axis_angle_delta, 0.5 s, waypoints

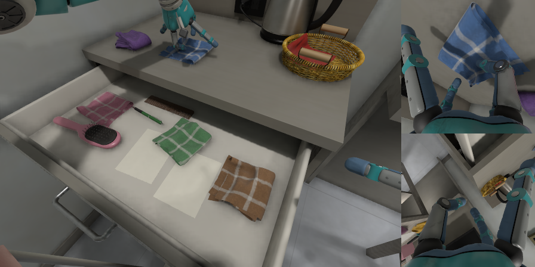R 345 -130 238, 77 18 -61, 59 15 79, 16, tips 0 -15 123, 96 0 109, 0 15 123, -96 0 108. L 633 384 164, 47 0 -88, -88 0 -47, 44, tips 0 29 123, 96 0 109, 0 -29 123, -94 0 110. Base. Head 31 49. Camera 143 41 412, 56 34 -75, 52 -85 0

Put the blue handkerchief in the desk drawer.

right position: 0.0 0.0 0.0; gripper: 1.6; thumb: 0.0 0.0 0.0; index: 0.1 0.0 -0.1; middle: 0.0 0.0 -0.1; ring: 0.0 0.0 0.0
left position: 0.6 -0.1 -0.1; gripper: 4.4; thumb: 0.0 0.0 0.1; index: -0.1 0.0 0.0; middle: 0.0 0.0 0.0; ring: -0.2 0.0 -0.2
base: 0.0 0.0 0.0
head: -0.1 -0.2
